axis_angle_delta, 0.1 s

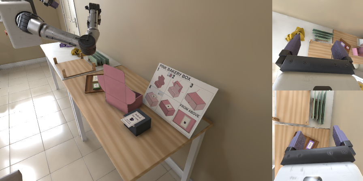R 491 -164 1215, 17 64 -75, 92 18 35, 84. L 358 359 1333, 80 -15 -58, -6 -98 18, 94. Base. Camera -70 -1465 1449, 52 67 -53, 79 -61 0

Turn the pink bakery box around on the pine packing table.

right position: -0.3 -4.9 -2.6; rotation: -0.97 0.15 -0.17 5.9; gripper: 7.9
left position: 0.0 0.0 0.0
base: 0.0 0.0 0.0
